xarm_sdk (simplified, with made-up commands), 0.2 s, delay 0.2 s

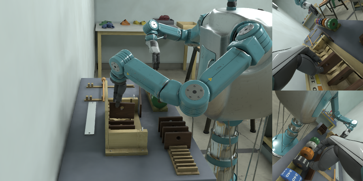R 293 -343 174, 0 0 -100, -2 100 0, 40, tips 15 19 124, 24 74 125, 6 74 125. L 503 106 145, 13 0 -99, -3 100 0, 6, tips 14 -35 125, 24 -56 126, 6 -57 125. Base. Camera 531 1236 601, -8 -94 -34, -100 8 3
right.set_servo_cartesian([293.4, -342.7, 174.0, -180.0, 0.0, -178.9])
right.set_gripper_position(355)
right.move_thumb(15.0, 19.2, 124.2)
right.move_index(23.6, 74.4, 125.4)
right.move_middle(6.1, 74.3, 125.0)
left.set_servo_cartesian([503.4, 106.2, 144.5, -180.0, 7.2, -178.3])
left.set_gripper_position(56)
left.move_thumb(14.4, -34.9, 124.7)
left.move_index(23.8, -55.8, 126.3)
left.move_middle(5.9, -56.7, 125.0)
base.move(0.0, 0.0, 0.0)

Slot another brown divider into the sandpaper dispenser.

right.set_servo_cartesian([293.5, -342.8, 173.9, -180.0, 0.0, -178.9])
right.set_gripper_position(358)
right.move_thumb(15.2, 19.7, 124.4)
right.move_index(23.6, 74.6, 125.4)
right.move_middle(6.0, 74.9, 125.2)
left.set_servo_cartesian([508.4, 105.0, 139.6, -180.3, 5.1, -176.3])
left.set_gripper_position(0)
left.move_thumb(16.3, -51.8, 119.6)
left.move_index(21.5, -45.0, 122.3)
left.move_middle(5.5, -49.5, 121.4)
base.move(0.2, 0.0, 0.0)
